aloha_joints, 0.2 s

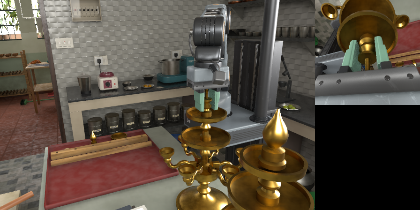R joints -52 29 72 0 79 -30, 379 410 324, 0 -1 -100, 99 -13 0, 28. Torso joints 569. Base. Camera 727 946 528, -34 -89 -31, -93 37 -3
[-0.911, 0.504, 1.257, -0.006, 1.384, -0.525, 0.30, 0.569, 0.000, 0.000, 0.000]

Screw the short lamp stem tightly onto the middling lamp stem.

[-0.911, 0.497, 1.269, -0.007, 1.371, -0.010, 0.00, 0.569, 0.000, 0.000, 0.000]
